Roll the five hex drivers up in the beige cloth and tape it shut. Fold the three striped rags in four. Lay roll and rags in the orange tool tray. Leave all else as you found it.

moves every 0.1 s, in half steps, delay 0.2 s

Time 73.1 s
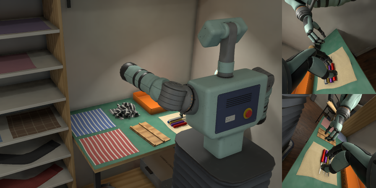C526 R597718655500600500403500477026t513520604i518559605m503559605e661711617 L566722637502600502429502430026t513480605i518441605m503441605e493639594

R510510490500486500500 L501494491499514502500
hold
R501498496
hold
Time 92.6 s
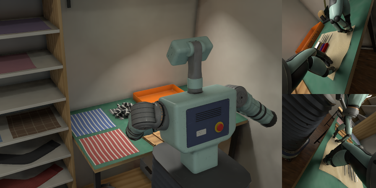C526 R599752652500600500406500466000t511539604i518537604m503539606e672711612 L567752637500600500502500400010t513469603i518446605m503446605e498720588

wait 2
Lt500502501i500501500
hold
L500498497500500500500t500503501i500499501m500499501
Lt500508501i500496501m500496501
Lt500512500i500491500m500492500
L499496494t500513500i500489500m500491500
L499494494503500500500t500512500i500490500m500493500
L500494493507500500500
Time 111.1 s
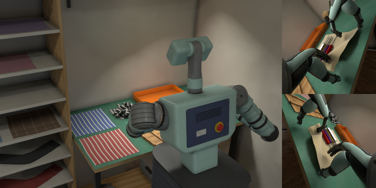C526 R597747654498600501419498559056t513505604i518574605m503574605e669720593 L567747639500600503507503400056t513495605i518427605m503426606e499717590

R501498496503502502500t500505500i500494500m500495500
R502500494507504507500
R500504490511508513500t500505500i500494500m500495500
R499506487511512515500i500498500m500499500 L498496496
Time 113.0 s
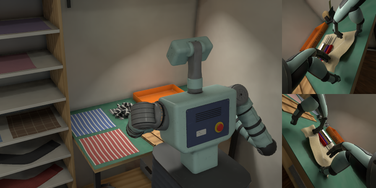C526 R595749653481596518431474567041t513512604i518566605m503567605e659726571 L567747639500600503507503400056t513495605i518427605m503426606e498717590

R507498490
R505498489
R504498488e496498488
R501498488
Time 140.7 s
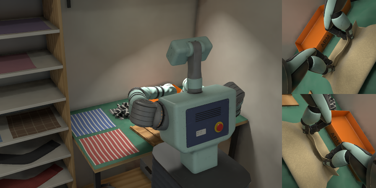C526 R569747690519596479433529568000t513533605i518541605m504538606e635717644 L546748677507597478525477406000t512467605i519459605m504463605e500682610

Rt503527487i497483491m500492494
Rt501510495i499498498m499505499
Rt500487499i500518501m499520500
Rt500476500i500527500m499530499
R498496496t499472500i499526499m500526500
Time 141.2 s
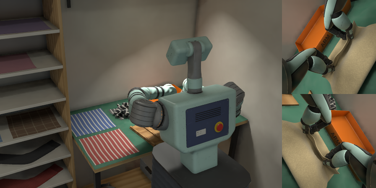C526 R569747690519596479433529568000t513534604i518544606m504542605e635717644 L546748677507597478525477406000t512467605i519459605m504463605e500682610

Rt499483500
Ri499506500 L501496498
Ri500501500
R496496495
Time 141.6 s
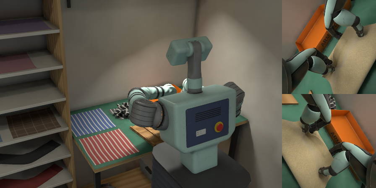C526 R569748691520596479433529569050t512508604i517571605m504571605e635717644 L546748677507597478526477406000t512467605i519459605m504463605e500682610

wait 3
R495494497
hold
R497494498
R497492498
R498490499508502499500
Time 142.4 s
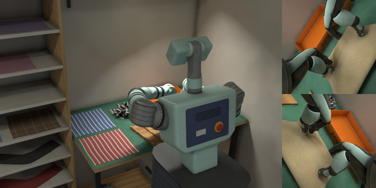C526 R569747691520596479433529569051t512507604i518571605m504571605e635717644 L546748677507597478526477406000t512467605i519459605m504463605e500682610

R499486502510502500500
R502480504509502501500
R504478505509502501500
R505478506509502504500
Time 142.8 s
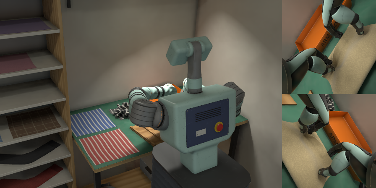C526 R569746692519597482433526570051t512507604i518571605m504571605e635717644 L546748677507597477527476407000t512467605i519459605m504463605e501682610

R507476507509502504500
R511476508507500505500
R513476509507500505500
R511474508507500507500
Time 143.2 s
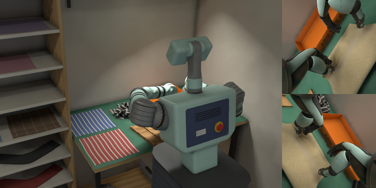C526 R571741695515598488433519572051t512507604i518571605m504571605e638716644 L546748677506597475528474408000t512467605i519459605m504463605e503681610

R513474509507500507500
R511478508507500505500
R508482506505500503500
R503488502
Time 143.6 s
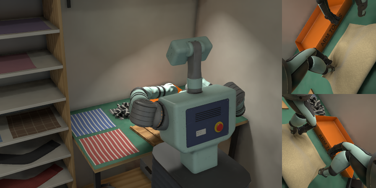C526 R574736697510599493432512573051t512507604i518571605m504571605e641714644 L546748677506597475528474408000t512467605i519459605m504463605e503681610

hold
hold
R500496497
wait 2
L501492496
L501490496503500500500
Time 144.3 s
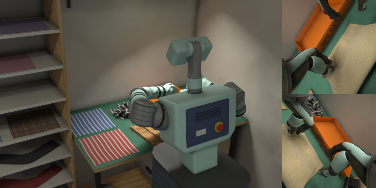C526 R574735698509599494432511573051t512507604i518571605m504571605e642714644 L546748677506597475528474408000t512467605i519459605m504463605e503681610

L500486493
L503482490504502501500
L503478490504502501500
L504478491504502501500e492484501
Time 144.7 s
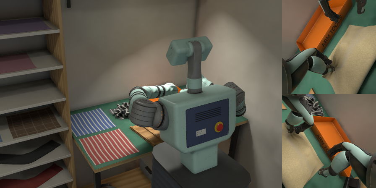C526 R574735698509599494432511573051t512507604i518571605m504571605e642714644 L546745676505597477528477407000t512467605i519459605m504463605e500680610

L504480491506502499500e492484501
L504478491506502499500
R500496497 L503480490504502501500
L503482490504502501500
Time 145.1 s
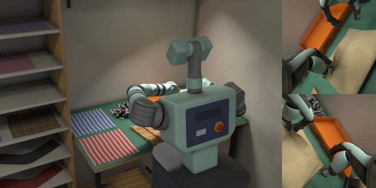C526 R574735698509599494432511573051t512507604i518571605m504571605e642714643 L547741675505598481526480406000t512467605i519459605m504463605e498676610

L505484489504500501500
L508488486504500501500
L509490484
L508492486502500501500
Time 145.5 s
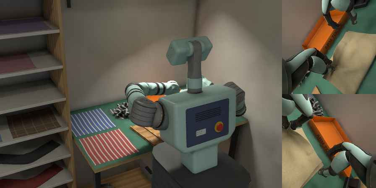C526 R574735698509599494432511573051t512507604i518571605m504571605e642714643 L549739673504599484526484405000t512467605i519459605m504463605e496675610

L508492486502500501500
L508492486503500500500
L505494489
L503496492
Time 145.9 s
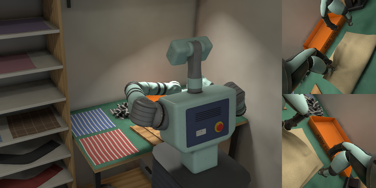C526 R574735698509599494432511573051t512507604i518571605m504571605e642714643 L551737670504599486526486404000t512467605i519459605m504463605e495674610

L502496494
hold
hold
hold
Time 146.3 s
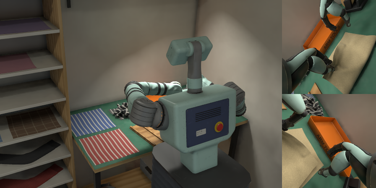C526 R574735698509599494432511573051t512507604i518571605m504571605e642714643 L551737670504599486526486404000t512467605i519459605m504463605e495674610

L498498499
L497502500
L496504502496500499500
L495506504494500498500
L494508505494500498500
L494510505494500498500
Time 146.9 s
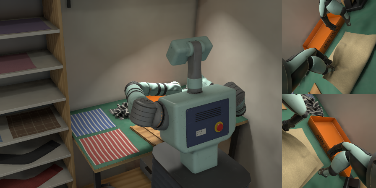C526 R574735698509599494432511573051t512507604i518571605m504571605e642714643 L550738670504599484526483405000t512467605i519459605m504463605e496675610

L494510505494500498500
L494508505496502499500
L495506504496502499500
L497502500
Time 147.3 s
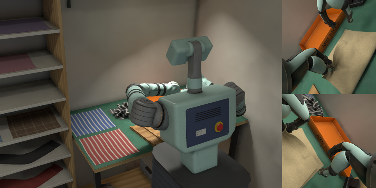C526 R574735698509599494432511573051t512507604i518571605m504571605e642714643 L549741672506598480525479406000t512467605i519459605m504463605e497677610

hold
hold
Lt504473487m501508495
L498496499t503485493i498508496m500498499
Lt501509500i500486501m499478502
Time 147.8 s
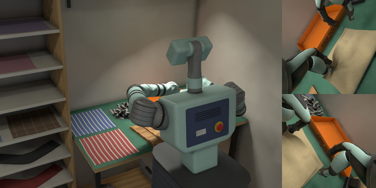C526 R574735698509599494432511573051t512507604i518571605m504571605e642714643 L549742673506597477525477406000t512467605i519459605m504463605e498678610

Lt501526500i500473501m500465502
Lt501531500i500471500m501472500
Lt500522500i499480499m501487498
Lt500509499i499490499m500493498
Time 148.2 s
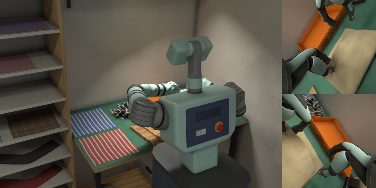C526 R574735698509599494432511573051t512507604i518571605m504571605e642714643 L549742673506597477525477406029t513480605i519441607m503437608e498678610

hold
hold
Lm500499500
hold
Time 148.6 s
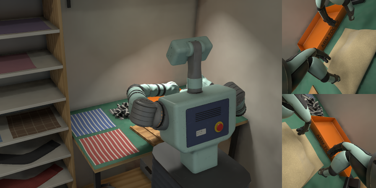C526 R574735698509599494432511573051t512507604i518571605m504571605e642714643 L549742673506597477525477406055t513495604i518426606m503427605e498678610

hold
L498496499
L497496500
hold
L498496499
hold
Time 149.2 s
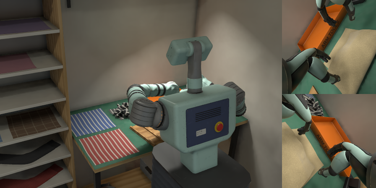C526 R574735698509599494432511573051t512507604i518571605m504571605e642714643 L549742673506597477525477406056t513495604i518426606m503426605e498678610

L497494498
L494492498
L493488495503500500500
L493482493504500501500
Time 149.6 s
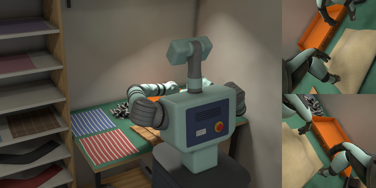C526 R574735698509599494432511573051t512507604i518571605m504571605e642714643 L548742674506597477525477406056t513495604i518426606m503426605e498677610

L489480492506500502500
L487480491506500502500
L488480486506502502500
L487480481506504502500
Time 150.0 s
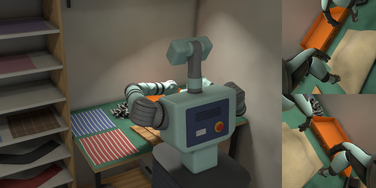C526 R574735698509599494432511573051t512507604i518571605m504571605e642714643 L546739673505598481525481405056t513495604i518426606m503426605e494675610

L483480468508510503500
L480482456509516501500
L479484451509518501500
L478484448509518501500
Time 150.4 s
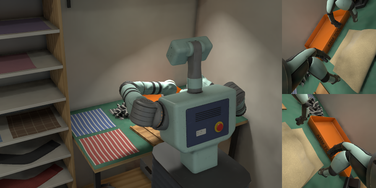C526 R574735698509599494432511573051t512507604i518571605m504571605e642714643 L543735668502599487519487403056t513495604i518426606m503426605e484672608

L478484448507518500500
L478484448507518500500e449488476
L480484449507518500500
L480484452507518500500
